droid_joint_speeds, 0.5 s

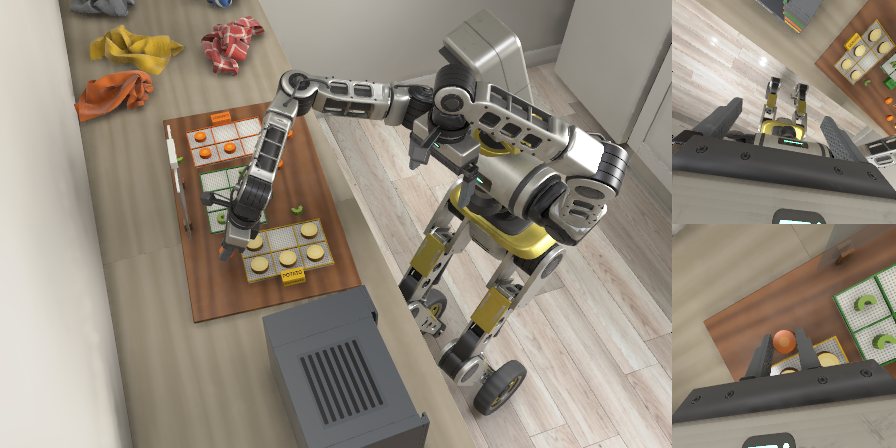R joints 107 38 -112 80 81 -78 -97, 588 -284 72, 31 -26 -91, -64 -76 0, 31. L joints 159 15 -114 66 -28 115 -129, 330 88 429, 0 0 -100, 0 -100 0, 110. Torso joints 337. Base. Camera 997 606 1330, -40 -48 -78, -77 64 0

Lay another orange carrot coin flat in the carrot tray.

[0.25, 0.83, -0.15, 0.56, -0.14, 0.00, -0.27, 0.75, 0.00, -0.01, 0.00, -0.02, 0.00, 0.01, 0.00, 0.00, -0.003, 0.000, 0.000, 0.000]
